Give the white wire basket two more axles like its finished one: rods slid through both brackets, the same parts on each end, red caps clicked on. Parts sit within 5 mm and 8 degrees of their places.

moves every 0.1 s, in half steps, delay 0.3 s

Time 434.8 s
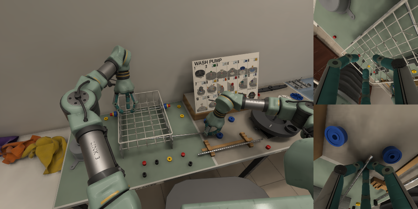C544 R572673373486599497521500402011t500485648i508506647m487508647e639601338 L465625375502594466496534594040t500528647i524486647m476486647e446574327

Rt500516492i486490488m516491490
hold
hold
hold
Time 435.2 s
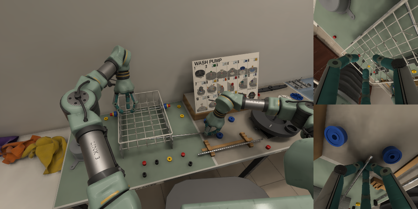C544 R572674373485599497521500402005t500486647i504505646m491506645e639601338 L465625375502594466496534594040t500528647i524486647m476486647e446574327

R502492496500502498500
R502486496500502496500
R500476496501502490500
R497470494503502486500
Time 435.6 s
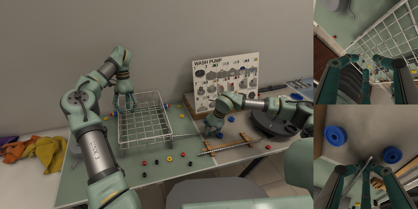C544 R572674373485599497521500402003t500487647i504505646m493505644e639602338 L465625375502594466496534594040t500528647i524486647m476486647e446574327

R485464490504502484500
R473462487504502484500
R457466484502502484500
R445472485501502488500
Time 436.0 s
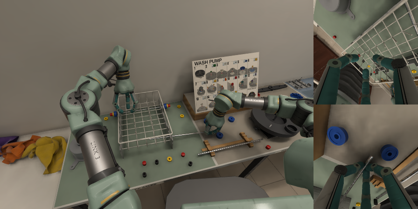C544 R572671373490600498519500402003t500487647i504505646m493506644e638599339 L465625375502594466496534594040t500528647i524486647m476486647e446574327

R436482482501502492500
R431490483
R425494483
R425496483
